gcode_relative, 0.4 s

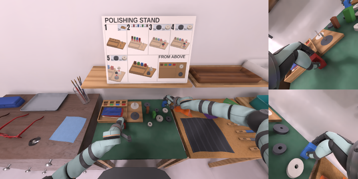R 599 -255 49, 15 24 -96, 96 18 20, 18, tips 13 22 104, 17 52 106, 3 53 105. L 412 73 48, 21 -9 -97, -98 1 -21, 18, tips 12 -21 104, 18 -53 105, 4 -52 105. Base. Head 0 37. Camera 140 -1 642, 72 0 -69, 0 -100 0

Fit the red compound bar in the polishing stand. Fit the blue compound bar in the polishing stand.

T1 G91 G1 X0.0 Y0.0 Z0.0 A0.0 B0.0 C0.0 S1.3
T1 M100 (thumb) 1.8 19.8 -5.8
T1 M100 (index) 0.0 -14.2 -5.0
T1 M100 (middle) 0.0 -3.0 -1.6
T2 G91 G1 X0.0 Y0.0 Z0.0 A0.0 B0.0 C0.0 S0.1
T2 M100 (thumb) 2.9 -27.6 -9.5
T2 M100 (index) -1.1 18.7 -5.9
T2 M100 (middle) -0.1 3.1 -2.5
